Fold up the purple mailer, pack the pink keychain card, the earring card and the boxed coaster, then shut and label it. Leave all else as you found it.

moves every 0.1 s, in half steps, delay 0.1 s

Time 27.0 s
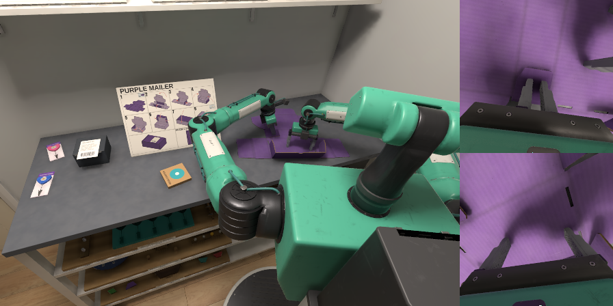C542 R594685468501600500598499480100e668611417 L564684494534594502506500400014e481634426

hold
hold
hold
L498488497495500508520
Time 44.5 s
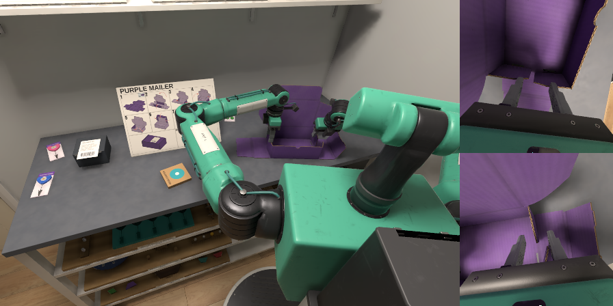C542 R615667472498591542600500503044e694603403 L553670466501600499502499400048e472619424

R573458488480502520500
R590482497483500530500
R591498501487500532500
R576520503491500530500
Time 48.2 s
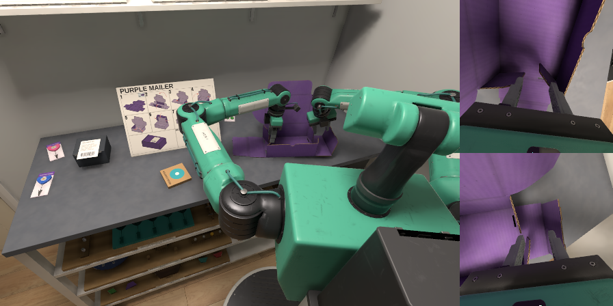C542 R615660470532591526594467500044e675592411 L555670465501600498502498400049e472619424

R546458501498500530500
R537446502500500529500
R533462503500500529500
R534488504501502531504
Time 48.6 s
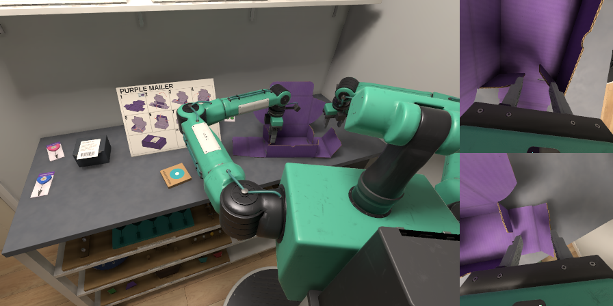C542 R626650470509596526600491501052e695593399 L555670465502600498503498400049e472620424

R534508504499502532500
R534516504499500532500
R534518504499500532500
R533518503499500532500
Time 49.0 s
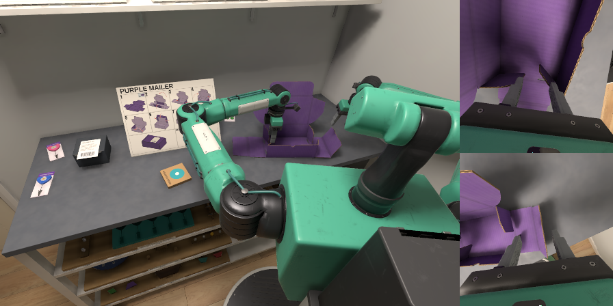C542 R633652471489596526599511500056e705600393 L555670465502600498503498400049e472620424

R533516503499500532500
R530516502500500529500
R518510503499500517500
hold
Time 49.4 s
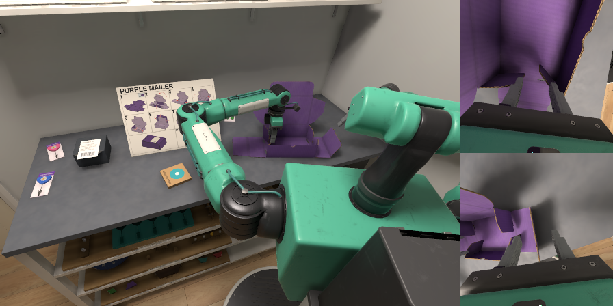C542 R641655471467591525594534500056e715609384 L555670465502600498503498400049e472620424

hold
hold
hold
hold
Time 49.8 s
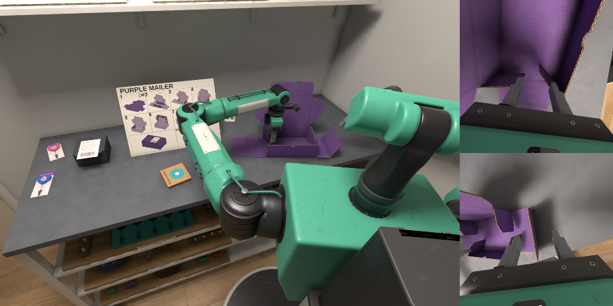C542 R641656471465590525593536500056e716610384 L555670465502600498503498400049e472620424

hold
R494500502
hold
hold
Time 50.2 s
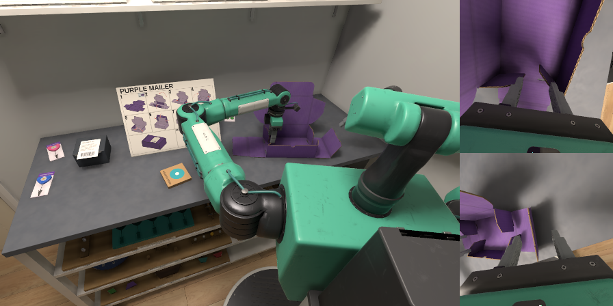C542 R641656471465590525593536500056e715610384 L555670465502600498503498400049e472620424

hold
L491520504
L497502502
L498478501
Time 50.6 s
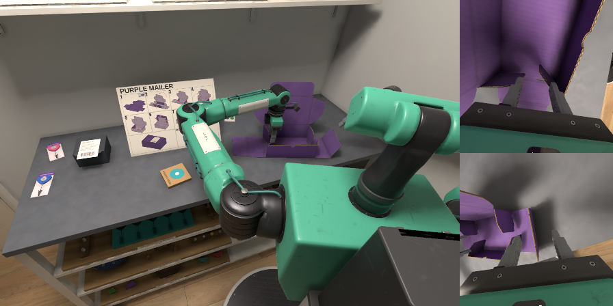C542 R641656471465590525593536500056e715610384 L555670465501600498503498400048e472619424

L509458499
L538462504503502501500
L562488512
L553534511501502502500e553510520
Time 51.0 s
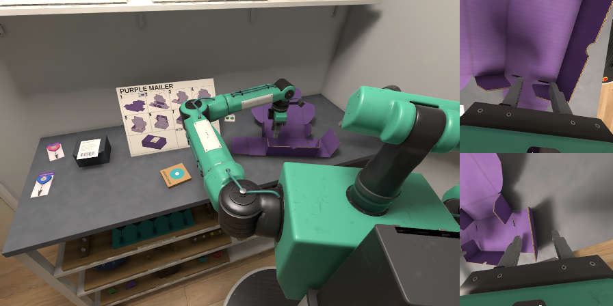C542 R641655471465590525593536500056e716609383 L560664467500600500502500400048e475616425

Re498494501 L528570506e525528510
L508586502e512542504
L503584498e508546502
L501562497e502534499
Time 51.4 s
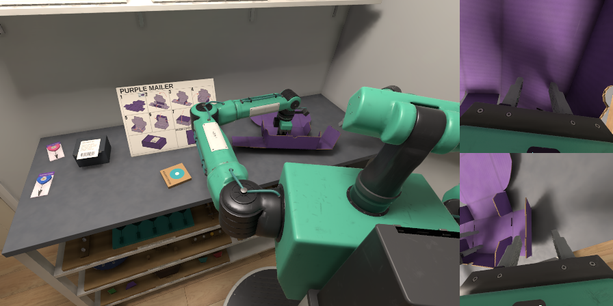C542 R641656471465590525593536500056e716609383 L566680468499600500501500400048e483624428

L499534498
L496520498
L499516498
L499514498
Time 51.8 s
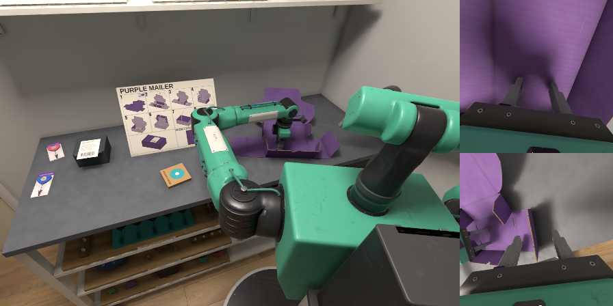C542 R641656471465590525593536500056e716609383 L566686468499600500501500400048e483626428

R498498497499500498486 L499514498
R486500490498504489500 L499518498
R472500482495506482476 L501520497
R464498478493506478500 L511520498502498499500
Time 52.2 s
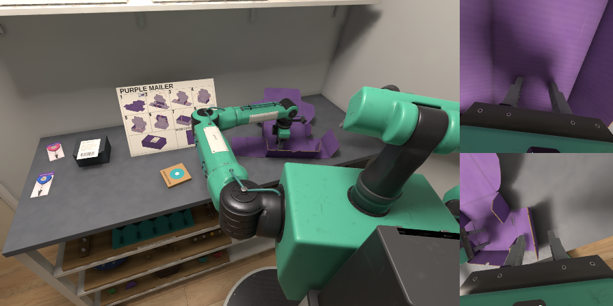C542 R639656470470592524595531498031e715608384 L566686468499600500501500400048e483627428

R466498477493506478486 L524520497502494499500
R466498477493506478500 L534520494502492499500
R469496477493508478486 L536522496502492499500
R468496476492508477500 L522524498
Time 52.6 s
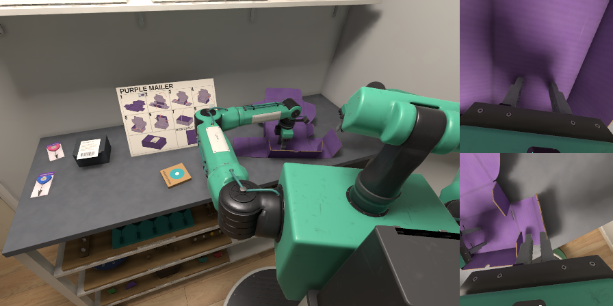C542 R632655465486597520598516492003e708602390 L570686468499600499505499400048e486627429

R470498479493506478500 L509526496
R480498487496502486500
hold
hold
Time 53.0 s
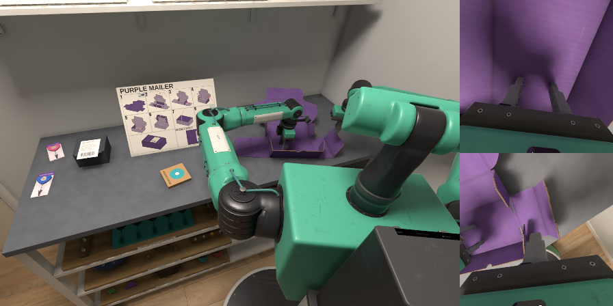C542 R627655461500599517599503488000e701597396 L571686468500600500506500400048e488627429

hold
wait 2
R503500501
hold
hold
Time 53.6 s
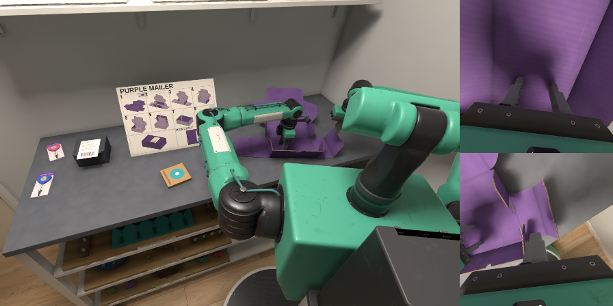C542 R627655461499599517599503489000e701597396 L571686468499600500506500400048e488627429

R502500499
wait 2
R491524494503516508500
R484550489506530513500
R480568487509532513500e507530503
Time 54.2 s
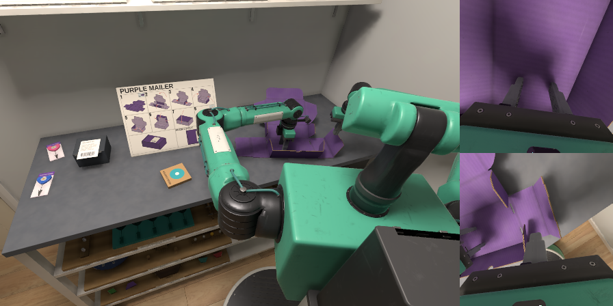C542 R626658461497598518598506481000e701598396 L571686468500600500506500400048e488627429

R481572489508530512500e505530504
R488580493505520508500e500534507
R493582497502508506500
R487552506498504511500
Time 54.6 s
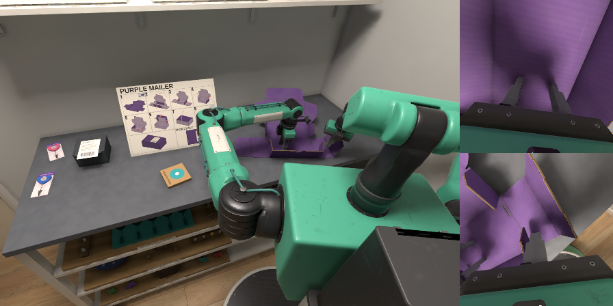C542 R622677459494597524592515464000e702606397 L571686468499600500506500400048e488627429

R475516513496506517500
R469496518496508519500
R469496515496510519500
R470494509493508519500
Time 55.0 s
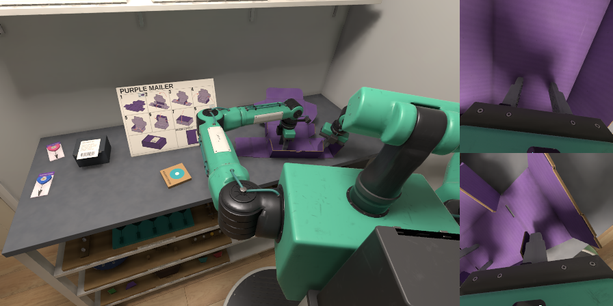C542 R616678462483596522587525458000e701611399 L571686468499600500506500400048e488627429

R469496501489506516500
R468496499485506514500
R466496496484506512500
R461498484480508510500
